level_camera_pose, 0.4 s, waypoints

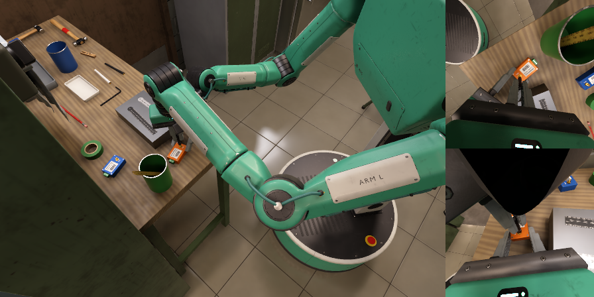R -144 702 481, -32 64 -70, -90 1 43, 39. L -148 650 478, -1 100 -1, -98 -1 -18, 7. Base. Camera 722, -2 83 55, 100 2 0
R464676370468564430410501543039 L463663369499600499402499482007 B500500500

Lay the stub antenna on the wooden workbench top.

R464675371467564430410501543055 L463662369499600499402499481007
